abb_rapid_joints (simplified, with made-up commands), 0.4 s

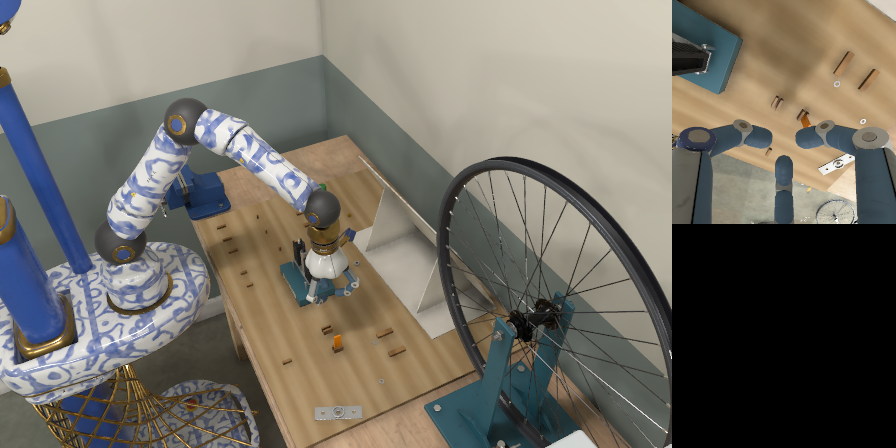R joints 2 33 -45 97 26 60 36, 450 -274 150, 0 -1 -100, -2 -100 1, 26, tips 0 -21 132, 18 11 132, -18 10 133. Torso joints 582. Base. Camera 127 -1099 1140, 29 69 -66, 90 -42 -4
MoveAbsJ [2.4,33.3,-44.6,96.5,26.0,60.4,36.0], v10, fine, tool0;
g_MoveTo 25.8;
Set_thumb [0.0,-21.2,132.4];
Set_index [18.0,10.7,132.4];
Set_middle [-17.8,10.4,132.5];
Set_torso [581.7];
Set_base [0.0,0.0,0.0];

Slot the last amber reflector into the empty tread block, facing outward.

MoveAbsJ [12.4,41.9,-40.4,91.4,30.4,58.0,29.1], v200, fine, tool0;
g_MoveTo 26.0;
Set_thumb [0.0,-21.1,132.4];
Set_index [18.1,10.8,132.3];
Set_middle [-18.1,10.7,132.2];
Set_base [0.0,0.1,0.0];
